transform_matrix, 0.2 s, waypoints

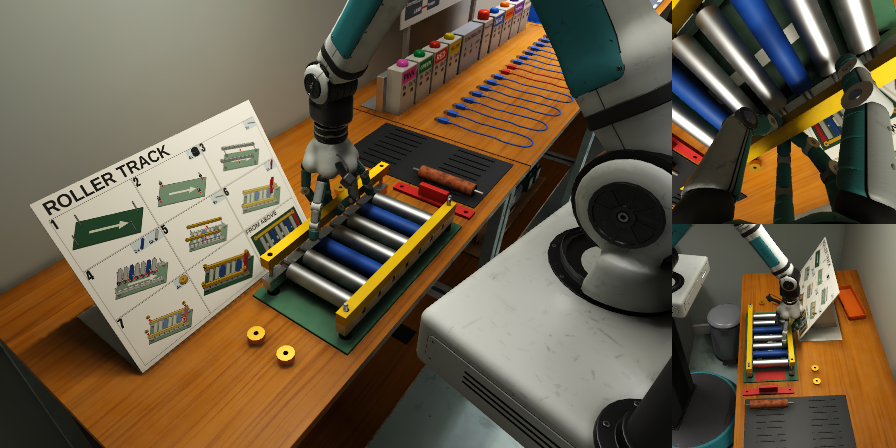R 552 11 89, 0 2 -100, 98 22 0, 15, tips 0 -17 145, 89 -29 145, 9 12 145, -9 12 145, -89 -29 145. Base. Camera -41 501 662, 60 -50 -63, -65 -76 -1
matrix: -0.217 0.976 -0.004 0.552 0.976 0.217 0.020 0.011 0.020 0.000 -1.000 0.089; gripper: 0.015; thumb: 0.000 -0.017 0.145; index: 0.089 -0.029 0.145; middle: 0.009 0.012 0.145; ring: -0.009 0.012 0.145; little: -0.089 -0.029 0.145
base: 0.000 0.000 0.000

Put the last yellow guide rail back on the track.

matrix: -0.221 0.975 -0.003 0.552 0.975 0.221 0.008 0.012 0.009 -0.001 -1.000 0.087; gripper: 0.016; thumb: 0.000 0.015 0.119; middle: 0.003 -0.016 0.127; ring: -0.004 -0.016 0.127; little: -0.090 -0.029 0.145
base: 0.000 0.001 0.001
